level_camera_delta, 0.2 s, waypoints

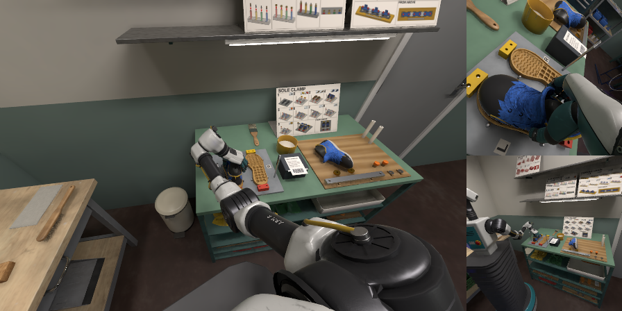R 1 632 556, -6 100 4, 99 5 16, 64, tips 15 7 124, 21 86 125, 3 87 125, -13 87 122, -29 89 109. Base. Head -30 45. Camera 710, 0 71 71, 100 0 0

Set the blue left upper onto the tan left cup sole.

R500501501500500500532t500484499i500518499m501513500r500512499l501508497 B500500500 E501500
